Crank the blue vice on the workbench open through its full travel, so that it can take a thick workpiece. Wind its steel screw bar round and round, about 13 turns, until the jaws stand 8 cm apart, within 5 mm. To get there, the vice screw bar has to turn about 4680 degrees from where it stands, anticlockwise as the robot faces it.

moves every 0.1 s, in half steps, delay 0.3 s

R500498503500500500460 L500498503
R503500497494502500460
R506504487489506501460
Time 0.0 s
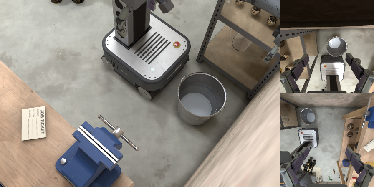C566 R498668380500600500434500425106e437649418 L642771421500600500435500424106e592726485

R509510471477512502460
R512516458468516504460
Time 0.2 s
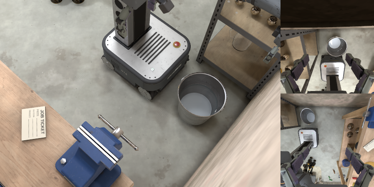C566 R498668380500600500434500425104e437649418 L642771422500600500435500424106e592726485

R514520449459518507460
R516522445454520508460
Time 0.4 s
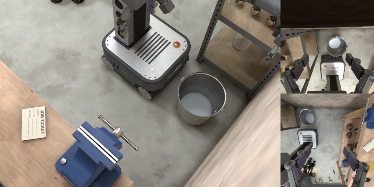C566 R499669379500600496433497426084e437649418 L642771422500600500435500424106e592725485

R517522443453520509460
R517520443451520508460
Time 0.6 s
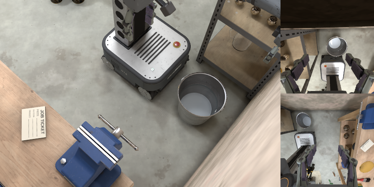C566 R500670375498599487429489430054e437650417 L642771422500600500435500424106e592725485

R517520443452520507500
R517520443452520507500
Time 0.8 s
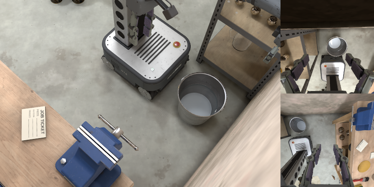C566 R501672370494597475426479436025e437650417 L642771421500600500435500424106e592725485

R516520445452522504500
R516522445452522504500
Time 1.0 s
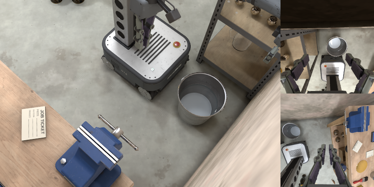C566 R502674366490593464424470443000e438650416 L642771421500600500435500424106e592725485

R516522445452522504500
R516522445452520504500
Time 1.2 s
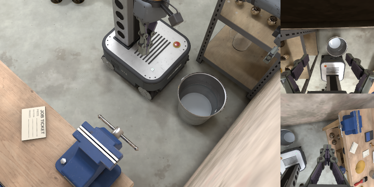C566 R504676361486587454421462452000e439650414 L642771421500600500435500424106e592725485

R513522445451520502500
R511522447450520500500
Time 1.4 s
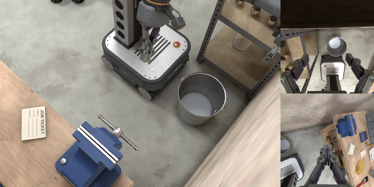C566 R505678357482581444419456461000e440652412 L642771421500600500435500424106e592726485

R510524445450518500500
R507524446452516498500
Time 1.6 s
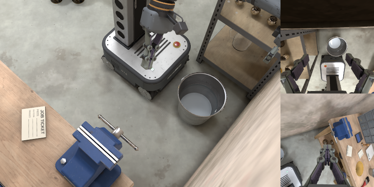C566 R506680352478573436418451472000e441652410 L642771421500600500435500424106e592726485

R506524447450514497500
R503524447449514495500
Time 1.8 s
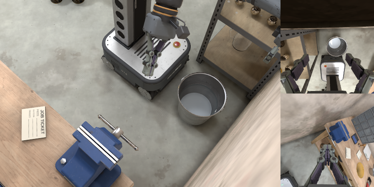C566 R507681348475565428417448482000e442655407 L642771421500600500435500424106e592726485

R502526449450514494500e517634449
R498526453450514494500e518622460
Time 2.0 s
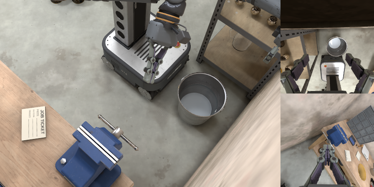C566 R507683343472555422416446492000e444660403 L642771421500600500435500424106e592726485

R497528461452514491500e511580475
R493528465454514489500e510542488
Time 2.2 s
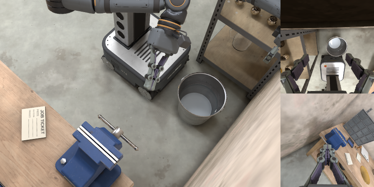C566 R508685339470545416415447502000e445669399 L642771421500600500435500424106e592726485

R489526470455512488500e506538490
R488524471456512486500e507598495 Le501498498
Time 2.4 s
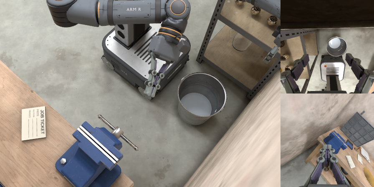C566 R508688335468535412414450511000e446677397 L642771421500600500435500424106e592725485

R484524476456512486500e519662503
R480524477459516486500
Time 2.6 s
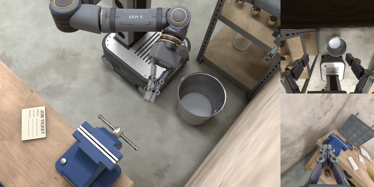C566 R507690333465525410414454521000e447679396 L642771421500600500435500424106e592726485

R476526485459522486500
R472524489459526489500
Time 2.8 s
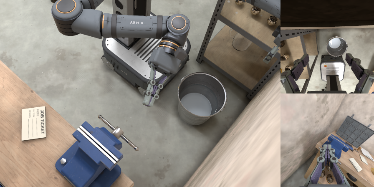C566 R507692330464517408412460527000e447689396 L642771422500600500435500424106e592726485

R474522494458528490500
R473520495458532493500
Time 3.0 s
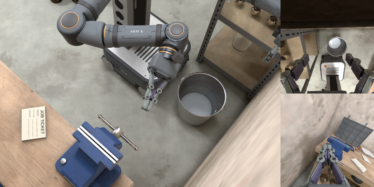C566 R505694328460509409412467535000e450704397 L642771421500600500435500424106e592726485

R476520498461534496500
R477520499463536497500
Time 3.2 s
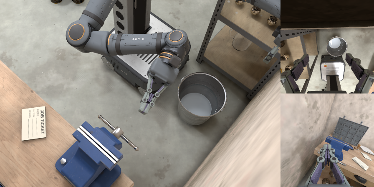C566 R503695327454501411414474545000e455717400 L642771421500600500435500424106e592726485

R482520500464538499500
R484518500464538499500
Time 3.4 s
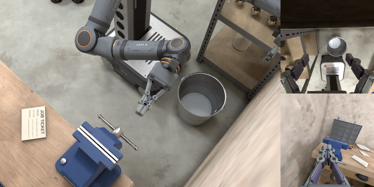C566 R501697326446493416418481554000e461728403 L642771421500600500435500424106e592726485

R489514501467536498500
R490510502472530499500
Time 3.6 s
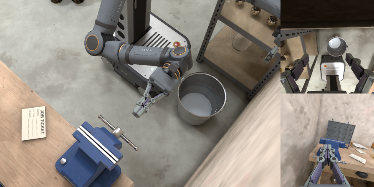C566 R499699326438486423424487563000e467735407 L642771421500600500435500424106e592726485

R493506505480522499500
R495502503
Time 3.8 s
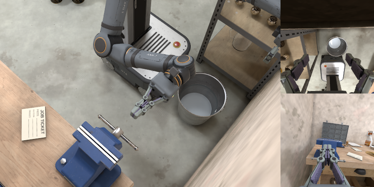C566 R498700326431480431430493571000e474739408 L642771421500600500435500424106e592726485

R497500503494506500500
hold
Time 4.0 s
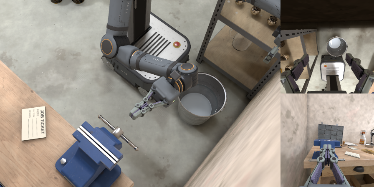C566 R498701326426476437436498577000e479741409 L642771421500600500435500424106e592726485

hold
hold
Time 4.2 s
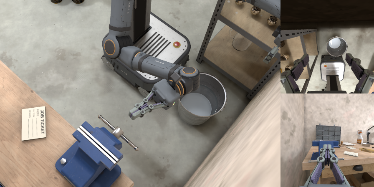C566 R497701326425474439437500578000e480741409 L642771421500600500435500424106e592726485

hold
hold
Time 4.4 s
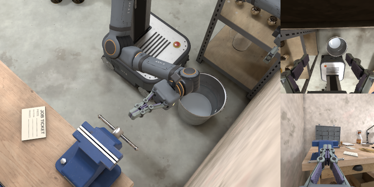C566 R497701326425474440438500578000e480741409 L642771421500600500435500424106e592726485

R499496504
R498494506
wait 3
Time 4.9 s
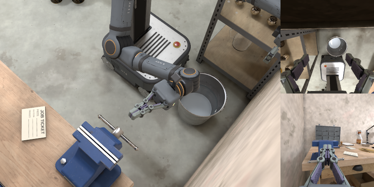C566 R497701326425474440438500578000e480741409 L642771421500600500435500424106e592726485

hold
R490494487
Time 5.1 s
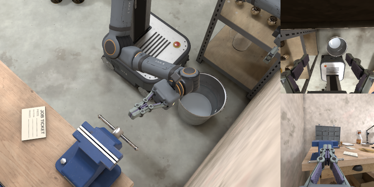C566 R497701326425474440438500578000e480741409 L642771421500600500435500424106e592726485

R482494469
R474498441
R474508423
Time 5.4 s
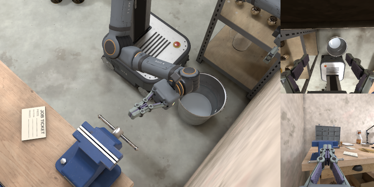C566 R497701326425474440438500578000e480741409 L642771421500600500435500424106e592726485

R486522417
R504536422
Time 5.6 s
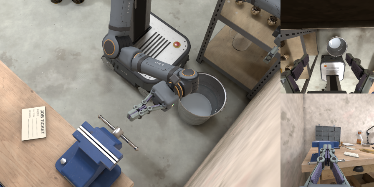C566 R495701322424474440438500578000e479739407 L642771421500600500435500424106e592726485

R519552438
R528566455
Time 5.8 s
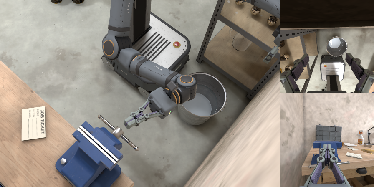C566 R493702316424474440438500579000e480737405 L642771421500600500435500424106e592726485

R526582472
R515598489
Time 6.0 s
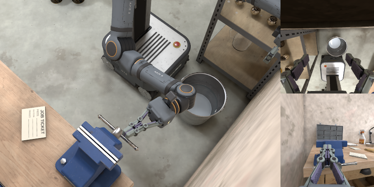C566 R494705310424474441438500579000e485737404 L642771421500600500435500424106e592726485

R490612512
R463622537
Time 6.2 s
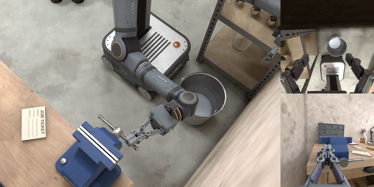C566 R496711307424474441438500579000e489738404 L642771421500600500435500424106e592726485

R431614565
R406584585
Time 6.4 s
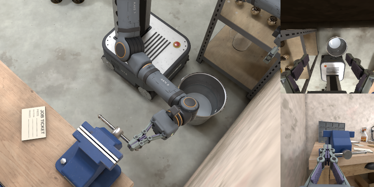C566 R497718307424473440438500578000e491739406 L642771422500600500435500424106e592726485

R390530598
R389476599
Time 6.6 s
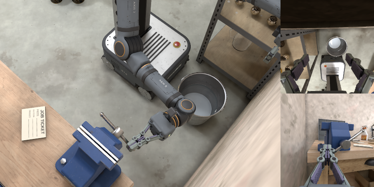C566 R493727310425473440437500578000e486742409 L643771422500600500435500424106e592726485

R403422588
R432380568
